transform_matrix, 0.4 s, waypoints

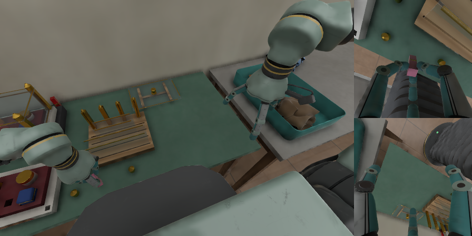R 299 -341 274, 0 0 -100, 0 100 0, 142, tips 0 -82 147, 71 41 147, -71 41 147. L 342 185 106, 0 0 -100, 87 -50 0, 19, tips 0 18 146, 15 -9 146, -15 -9 146. Base. Camera 94 -27 635, 58 -21 -79, -34 -94 0
right matrix: -1.000 0.000 -0.002 0.299 0.000 1.000 0.002 -0.341 0.002 0.002 -1.000 0.274; gripper: 0.142; thumb: 0.000 -0.082 0.147; index: 0.071 0.041 0.147; middle: -0.071 0.041 0.147
left matrix: 0.499 0.866 -0.005 0.342 0.866 -0.499 -0.002 0.185 -0.004 -0.003 -1.000 0.106; gripper: 0.019; thumb: 0.000 0.018 0.146; index: 0.015 -0.009 0.146; middle: -0.015 -0.009 0.146
base: 0.000 0.000 0.000

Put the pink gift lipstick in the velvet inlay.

right matrix: -1.000 0.000 -0.001 0.299 0.000 1.000 0.001 -0.340 0.001 0.001 -1.000 0.274
left matrix: 0.594 0.805 0.005 0.358 0.805 -0.594 -0.007 0.323 -0.002 0.008 -1.000 0.142; gripper: 0.004; thumb: 0.000 0.008 0.142; index: 0.003 -0.002 0.140; middle: -0.003 -0.002 0.139
